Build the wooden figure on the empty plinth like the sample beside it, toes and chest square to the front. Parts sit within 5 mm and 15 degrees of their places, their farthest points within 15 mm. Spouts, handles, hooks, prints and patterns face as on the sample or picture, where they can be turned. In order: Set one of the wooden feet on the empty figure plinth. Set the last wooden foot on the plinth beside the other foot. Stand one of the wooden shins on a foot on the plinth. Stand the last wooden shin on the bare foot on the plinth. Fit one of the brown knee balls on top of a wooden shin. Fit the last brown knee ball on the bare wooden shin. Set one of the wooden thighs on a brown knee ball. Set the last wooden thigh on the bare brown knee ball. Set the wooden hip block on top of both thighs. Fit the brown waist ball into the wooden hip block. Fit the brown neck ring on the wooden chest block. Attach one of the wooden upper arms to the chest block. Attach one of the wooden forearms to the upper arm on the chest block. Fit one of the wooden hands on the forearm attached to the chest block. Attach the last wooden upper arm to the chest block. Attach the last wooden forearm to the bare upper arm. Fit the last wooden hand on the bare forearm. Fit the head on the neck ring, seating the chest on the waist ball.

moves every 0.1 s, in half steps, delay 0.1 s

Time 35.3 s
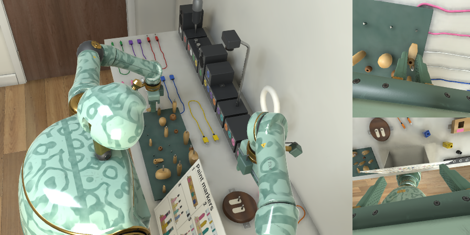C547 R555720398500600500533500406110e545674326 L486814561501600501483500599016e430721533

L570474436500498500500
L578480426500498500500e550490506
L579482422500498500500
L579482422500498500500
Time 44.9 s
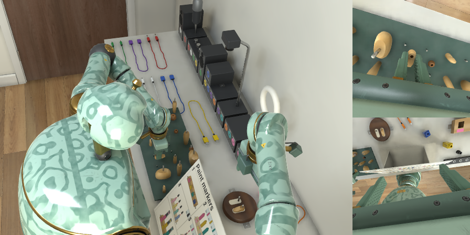C547 R555720398500600500533500406110e545674326 L493815498501600501474500597015e442724534

L530462481500538500500
L530462481500538500500
L530464481500538500500
L530464481500538502500e537482497
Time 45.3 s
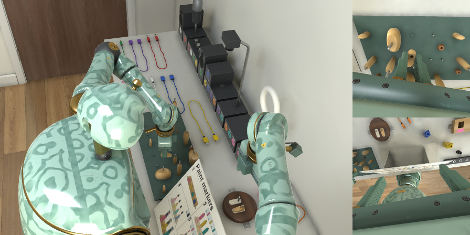C547 R555720398500600500533500406110e545674326 L500807494501600501502499600015e448722534

L532464482500538500500
L532468482500538500500
L530474481500538500500
L530478481500538500500
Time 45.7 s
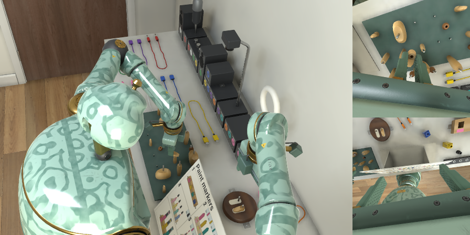C547 R555720398500600500533500406110e545674326 L507800490501600500531499595015e456719533

L530480481500538500500
L530482481500538500500
L532482482500538500500
L532482482500538500500
